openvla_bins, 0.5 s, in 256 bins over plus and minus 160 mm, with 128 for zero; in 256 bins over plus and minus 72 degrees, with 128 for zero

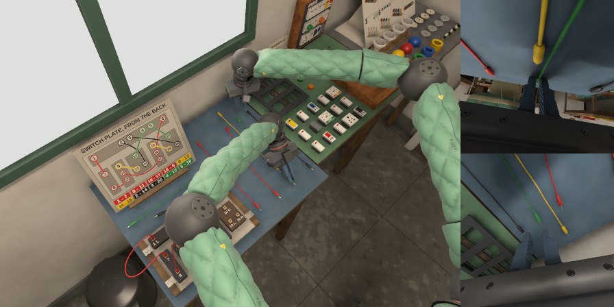R 39 -185 1180, -4 48 88, -95 27 -18, 17. L 217 87 1134, 39 87 31, 82 -48 31, 7. Base. Camera 1028, 2 -52 -86

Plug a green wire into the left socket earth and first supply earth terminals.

128 133 135 134 124 126 40 121 116 108 153 113 138 0 128 128 128
